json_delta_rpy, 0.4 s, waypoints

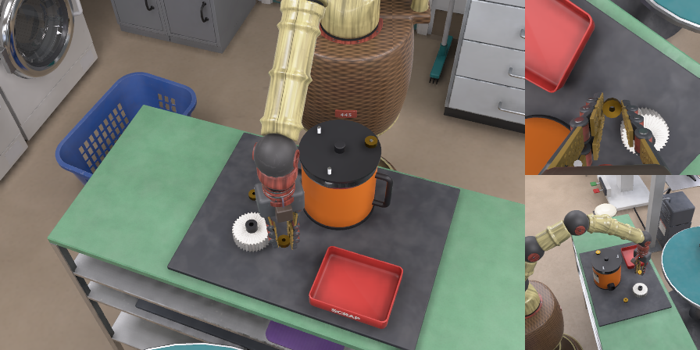R 709 -129 953, -1 0 -100, 30 -95 -1, 25. Base. Camera 1472 -16 2124, -62 -12 -78, -10 99 -7

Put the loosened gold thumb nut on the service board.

{"arm": {"position": {"x": -1.0, "y": 0.2, "z": -52.5}, "rotation": {"roll": -0.3, "pitch": -0.4, "yaw": -13.9}, "grip": 0.12}}
